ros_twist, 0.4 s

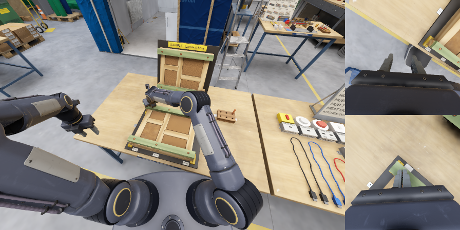R 648 167 112, 42 24 -88, 50 -86 0, 3. L 341 422 232, 0 0 -100, 20 -98 0, 51. Base. Head 0 53. Camera 48 2 773, 61 0 -80, 0 -100 0

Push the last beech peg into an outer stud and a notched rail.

right_twist: {linear: {x: -0.003, y: -0.039, z: 0.043}, angular: {x: -0.01, y: 0.03, z: -0.04}}
right_gripper: {position: 0.025}
left_twist: {linear: {x: 0.000, y: 0.001, z: 0.000}, angular: {x: 0.00, y: 0.00, z: 0.00}}
left_gripper: {position: 0.051}
cmd_vel: {linear: {x: 0.000, y: 0.000}, angular: {z: 0.000}}
head: {pan: 0.00, tilt: 0.00}
